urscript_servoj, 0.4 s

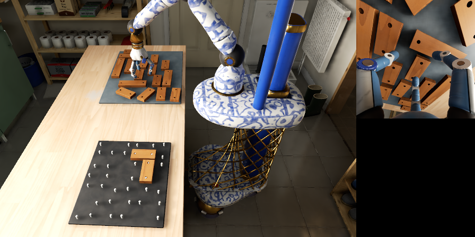R joints 18 32 0 100 0 48 -13, 509 -148 67, -1 0 -100, 100 -9 -1, 80, tips 0 -48 146, 41 24 146, -42 24 147. Torso joints 565. Base. Camera 273 1036 822, 3 -73 -68, -100 -2 -1
servoj([0.3142, 0.5672, -0.0040, 1.7445, 0.0023, 0.8375, -0.2290])
rq_move(112)
set_thumb([0.000, -0.048, 0.146])
set_index([0.041, 0.024, 0.146])
set_middle([-0.042, 0.024, 0.147])
set_torso([0.565])
set_base([0.000, 0.000, 0.0000])

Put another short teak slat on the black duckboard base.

servoj([0.4763, 0.6938, -0.0202, 1.5130, 0.0117, 0.9326, -0.3975])
set_middle([-0.041, 0.024, 0.147])
